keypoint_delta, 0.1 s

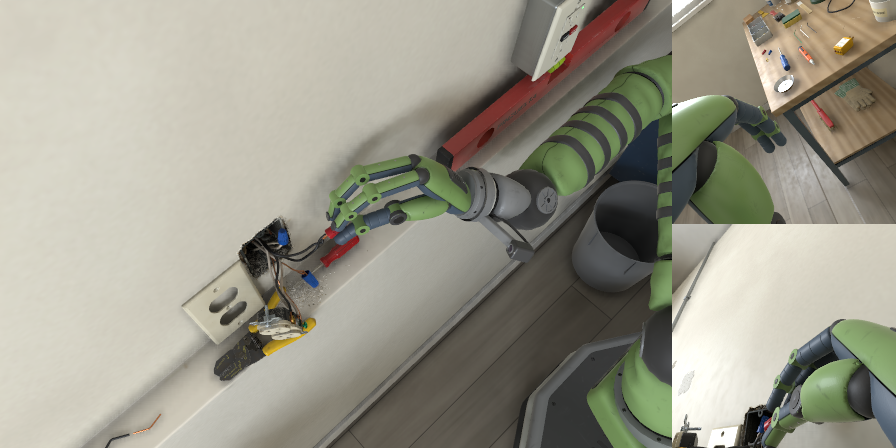R -27 577 285, -92 11 -37, -21 -95 24, 15, tips 14 26 147, 23 56 144, 6 57 144. L 221 561 -233, 0 100 0, 75 0 66, 118, tips 15 27 141, 23 -110 144, 6 -110 144. Camera 688, -6 89 45, 100 6 0

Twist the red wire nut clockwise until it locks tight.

R499500501500496500502504497t500500500i500500500 L500500500
